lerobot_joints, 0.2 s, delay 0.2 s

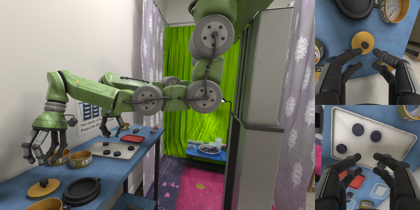R joints -34 12 73 13 43 -126 55, 499 76 83, -3 -6 -100, 92 40 -5, 25, tips 18 -20 147, 18 20 146, -18 20 147, -18 -20 147. L joints 12 3 69 34 26 -127 -59, 554 377 93, -1 33 -94, -3 94 33, 21, tips 18 19 146, 18 -19 146, -18 -19 146, -18 19 146. Torso joints 685. Base. Camera 99 698 338, 27 -95 -15, -96 -28 3
{"right_j1.pos": -34.1, "right_j2.pos": 11.9, "right_j3.pos": 73.4, "right_j4.pos": 12.8, "right_j5.pos": 43.0, "right_j6.pos": -126.4, "right_j7.pos": 55.0, "right_grip.pos": 20, "right_thumb_x.pos": 18.5, "right_thumb_y.pos": -20.3, "right_thumb_z.pos": 146.7, "right_index_x.pos": 18.4, "right_index_y.pos": 20.4, "right_index_z.pos": 146.3, "right_middle_x.pos": -18.4, "right_middle_y.pos": 20.4, "right_middle_z.pos": 146.8, "right_ring_x.pos": -18.4, "right_ring_y.pos": -20.4, "right_ring_z.pos": 146.8, "left_j1.pos": 11.5, "left_j2.pos": 3.3, "left_j3.pos": 68.7, "left_j4.pos": 33.5, "left_j5.pos": 25.8, "left_j6.pos": -127.0, "left_j7.pos": -59.4, "left_grip.pos": 17, "left_thumb_x.pos": 18.4, "left_thumb_y.pos": 18.5, "left_thumb_z.pos": 146.0, "left_index_x.pos": 18.4, "left_index_y.pos": -18.7, "left_index_z.pos": 146.5, "left_middle_x.pos": -18.4, "left_middle_y.pos": -19.0, "left_middle_z.pos": 146.3, "left_ring_x.pos": -18.4, "left_ring_y.pos": 18.9, "left_ring_z.pos": 146.3, "t1.pos": 684.7, "forward.pos": 0.0, "left.pos": 0.0, "turn_left.pos": 0.0}

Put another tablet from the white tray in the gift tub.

{"right_j1.pos": -38.1, "right_j2.pos": 18.2, "right_j3.pos": 66.1, "right_j4.pos": 10.9, "right_j5.pos": 39.2, "right_j6.pos": -117.1, "right_j7.pos": 66.7, "right_grip.pos": 20, "right_thumb_x.pos": 18.5, "right_thumb_y.pos": -20.1, "right_thumb_z.pos": 146.7, "right_index_x.pos": 18.4, "right_index_y.pos": 20.9, "right_index_z.pos": 147.1, "right_middle_x.pos": -18.4, "right_middle_y.pos": 19.7, "right_middle_z.pos": 146.8, "right_ring_x.pos": -18.4, "right_ring_y.pos": -20.5, "right_ring_z.pos": 146.8, "left_j1.pos": 11.5, "left_j2.pos": 3.3, "left_j3.pos": 68.8, "left_j4.pos": 33.5, "left_j5.pos": 25.9, "left_j6.pos": -127.1, "left_j7.pos": -59.3, "left_grip.pos": 17, "left_thumb_x.pos": 18.4, "left_thumb_y.pos": 17.8, "left_thumb_z.pos": 146.0, "left_index_x.pos": 18.4, "left_index_y.pos": -18.8, "left_index_z.pos": 146.4, "left_middle_x.pos": -18.4, "left_middle_y.pos": -19.1, "left_middle_z.pos": 146.3, "left_ring_x.pos": -18.4, "left_ring_y.pos": 19.0, "left_ring_z.pos": 146.3, "t1.pos": 684.9, "forward.pos": 0.0, "left.pos": -0.1, "turn_left.pos": 0.0}
